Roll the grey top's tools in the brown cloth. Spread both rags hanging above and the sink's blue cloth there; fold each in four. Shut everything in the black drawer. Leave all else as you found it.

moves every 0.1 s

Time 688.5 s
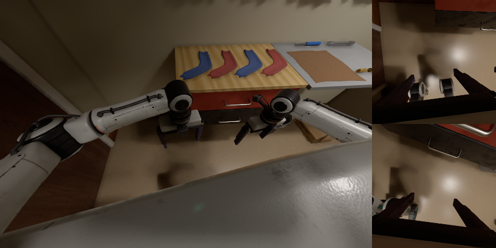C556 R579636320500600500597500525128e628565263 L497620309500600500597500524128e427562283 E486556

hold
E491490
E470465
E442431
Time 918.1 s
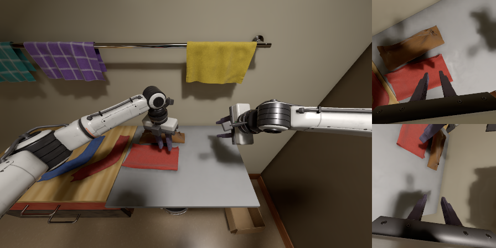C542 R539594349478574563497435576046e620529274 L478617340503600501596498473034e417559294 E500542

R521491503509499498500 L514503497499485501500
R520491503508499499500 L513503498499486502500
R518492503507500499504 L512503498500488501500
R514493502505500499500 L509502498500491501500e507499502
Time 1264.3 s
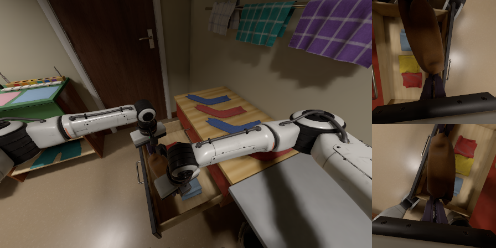C542 R490627295487599510583505556005e573548300 L462627337491600504418495444005e405550292 E500542

R490520500501506502500 L500520505501507502500
R491521500500506503500e492512498 L499521505500506502500
R491521499500506503500 L499521505500506502500
R490520500501506502500 L500521505501507502500
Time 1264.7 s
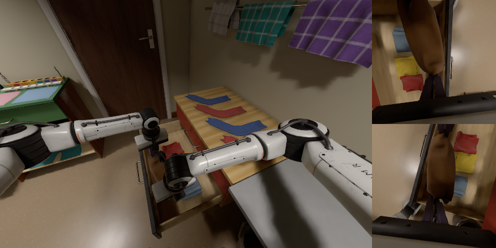C542 R486636294485598511587508548005e569554299 L461636339489599505413492452005e409554293 E500542

R490520500501506502500 L500520505501507502500
R491519500500506503500 L500519505501506502500
R493517500500505502500 L500517504500505502500
R494514500500504501500 L500513504500504502500
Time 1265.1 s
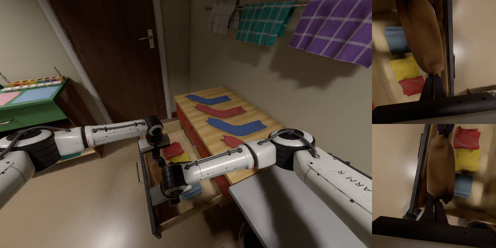C542 R482644295484598513591510541005e566561297 L461644341486599507409490459005e412557293 E500542

R495510499501503501500 L500509502500503501500
R498505500501502501500 L500505501
hold
R500499500
L500499500500501500500
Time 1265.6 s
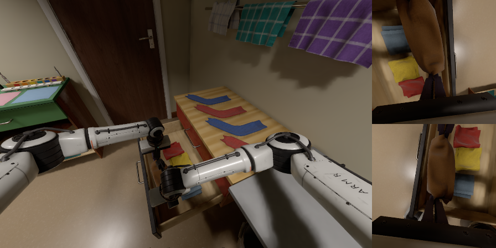C542 R481647295483598514592510539005e565563297 L461647342486599507408490461005e414559293 E500542

hold
hold
Re499497501
Re495486505
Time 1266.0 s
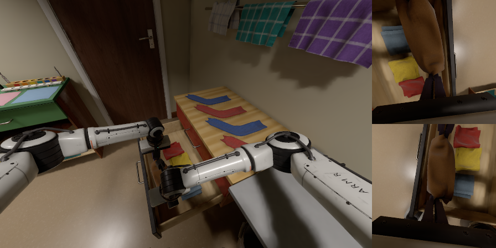C542 R481647294483598514592510539005e565563297 L461647342486599507408490462005e413559293 E500542

Re490476508
Re490470509 L500500499
Re487470507
Re486472505
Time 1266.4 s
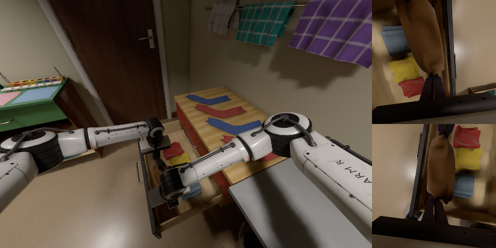C542 R481647294483598514592510539005e560551300 L461647342486599507408490462005e413559293 E500542

hold
Re497493501 L500500500
hold
hold
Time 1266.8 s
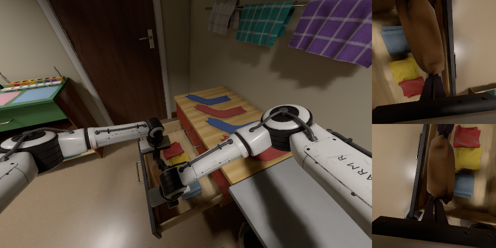C542 R481647294483598514592510539005e557546301 L461647342486599507408490462005e413559293 E500542

hold
R500503500 L500503500
R499507500 L499507500
R499510501499501501500 L499510500500500501500
R499512501 L499512501
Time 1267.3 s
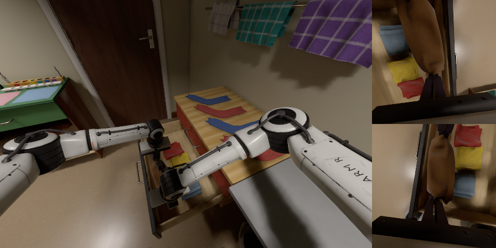C542 R481650295483598513592511538005e557548301 L461649342485599507408489461005e414560293 E500542

R499514501500500501500 L499515501500500501500
R499516500500500501500 L500516501
R499517501500500501500 L499516501500501501500
R499516501500500501500 L499516501
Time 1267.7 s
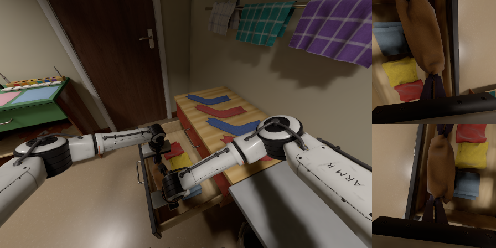C542 R480657295482597513592512538005e557554299 L460657342484598507409488461005e417563293 E500542

R499516501500500501500 L499517501499500501500
R499516501e498510497 L499516500
R499516500500501502500e497509497 L499517500500500501500
R500517500 L499517501
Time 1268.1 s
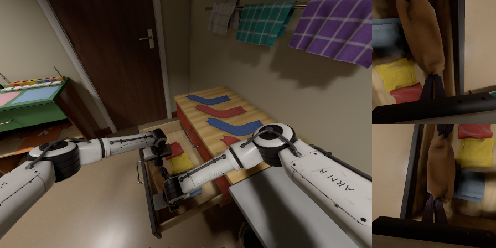C542 R480664295480597512591514538005e556558298 L460664343483598506409486461005e421567292 E500542

R500516500499500501500 L500516500500501501500
R500516500 L501516500500501501500
R500515500500500501500 L500515500500500501500
R500513500 L500513500
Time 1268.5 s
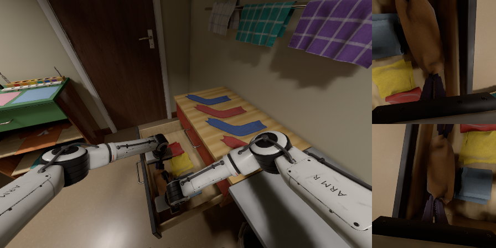C542 R480672295479597511591515538005e555564296 L460672342481598505409485462005e425571292 E500542

R500510500 L500510500
R500508500 L500508500
hold
hold
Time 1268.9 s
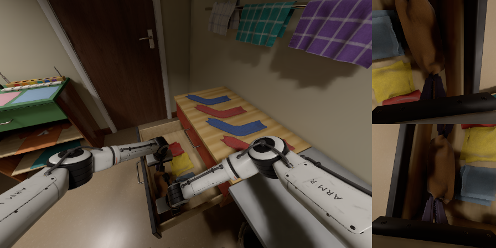C542 R480675295479597512591515538005e555566295 L460675342481598506409485461005e427573291 E500542

L500499500500500501500
hold
R500500500
hold
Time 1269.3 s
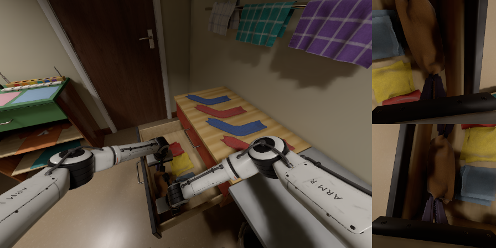C542 R480675295479597512591515538005e555566295 L460675343481598506409484461005e428573291 E500542

L500500500
R500502500 L500502500499501500500
R500504500 L500504500
R500505500500500501500 L501505500
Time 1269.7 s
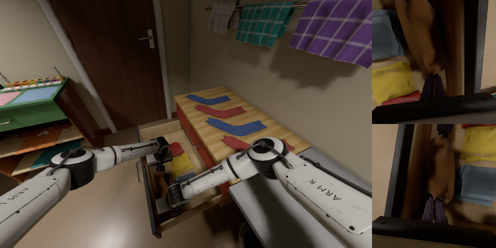C542 R480676295479597512591515538005e555567295 L460676343481598505409484462005e428574291 E500542

R501505500 L501505500
R501505501 L501505500
R501505501 L500506500
R501505500 L500506500
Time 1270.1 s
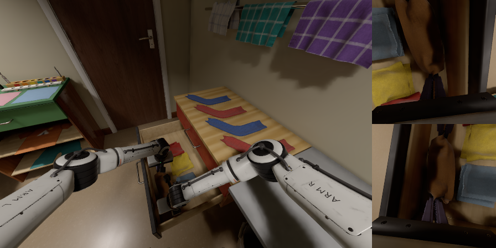C542 R480679296478597511591516538005e555569294 L460679343481598505409484462005e430575290 E500542

R501505500e504510496 L502504500
R502504501e506510496 L503503501
R503504502 L503504501
R503504501 L502504501
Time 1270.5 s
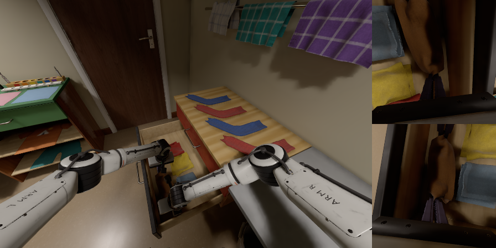C542 R481681296478597511591516538005e557571293 L461681343481598505409484462005e433576290 E500542

R503504501 L502504501
R503503501 L503503501
R502502501
hold
